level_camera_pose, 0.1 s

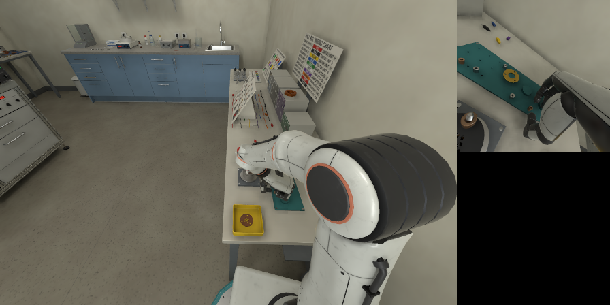R 217 661 444, 4 100 1, 100 -4 -3, 17, tips 24 40 155, 24 94 157, 9 62 105, -14 57 94, -30 55 85. Camera 682, 0 68 73, 100 0 0
R554665361504600501600496497017t500500500i500500500m500500500r500500500l500500500

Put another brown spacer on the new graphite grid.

R555667361504600501600496497013t500504500i500495500m500500499
